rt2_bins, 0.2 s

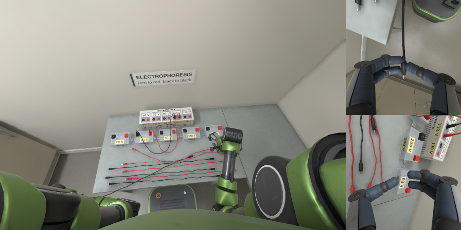R 393 -287 996, 53 20 -83, 77 29 56, 16, tips 0 -18 129, 12 16 131, -12 16 131. L 118 498 892, 9 3 -100, -95 -29 -10, 6, tips 0 13 128, 12 -10 131, -12 -11 131. Base. Camera 101 -6 1790, 55 -5 -84, -9 -100 0

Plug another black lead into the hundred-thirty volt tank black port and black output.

0 123 159 113 125 138 125 212 128 128 128 128 128 128 128 128 128 128 128 128 128 128 128 255 128 128 128 128 128 128 128 128 128 128 128 128
